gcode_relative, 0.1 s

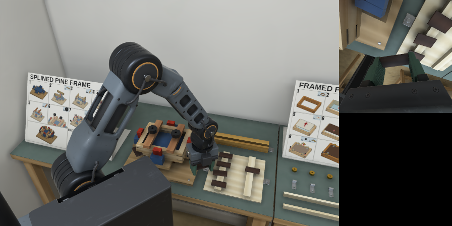R 58 -393 85, 0 0 -100, -30 -96 0, 51. Base. Camera -496 62 882, 68 -41 -61, -55 -84 -4

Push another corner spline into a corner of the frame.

G91 G1 X11.6 Y9.5 Z0.0 A-0.3 B-0.2 C2.8 S41.0
